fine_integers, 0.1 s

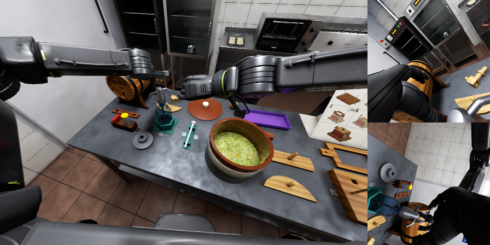R 470 5 306, 78 25 -58, -31 95 0, 36, tips 13 6 105, 13 73 106, 5 37 62, -8 33 55, -18 33 50. L 634 175 239, 26 5 -97, -95 -19 -26, 81, tips 14 13 101, 20 -89 104, 5 -90 105, -8 -34 56, -18 -33 50. Base. Head 3 49. Camera 133 5 547, 66 4 -75, 6 -100 0
46957,460,30637,-3416,21662,1777,3630,1273,587,10502,1262,7257,10559,494,3697,6221,-823,3346,5504,-1807,3291,5038,63355,17543,23947,-22654,18570,-2488,8060,1402,1255,10143,1968,-8903,10426,550,-8952,10524,-823,-3385,5591,-1764,-3284,5031,0,0,0,575,8489

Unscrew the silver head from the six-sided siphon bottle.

46927,474,30659,-3412,21654,1769,3623,1277,588,10505,1268,7217,10563,493,3696,6211,-826,3355,5567,-1792,3291,5052,60138,15927,24084,-22655,18591,-2454,8013,1112,1450,10041,1973,-8905,10425,554,-8954,10525,-827,-3394,5574,-1756,-3328,5076,10,1,-1,561,8463
